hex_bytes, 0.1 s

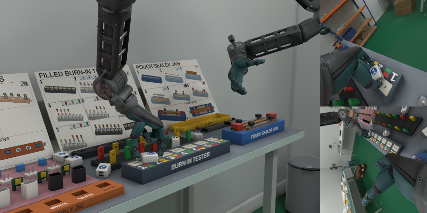R 303 135 1324, 42 -2 -91, -66 68 -32, 96, tips 15 -12 123, 21 106 124, 4 106 125, -13 107 122. L -32 325 1057, -2 100 0, -96 -2 -29, 34, tips 15 -13 124, 15 -81 125, 6 -43 70, -10 -40 62. Base. Camera 391, 0 18 98, 100 0 0

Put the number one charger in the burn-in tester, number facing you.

8008008008008008000008008008008008008008008008008008008007FA8007B4800800800A53800800800800800800800800800800800800800800800
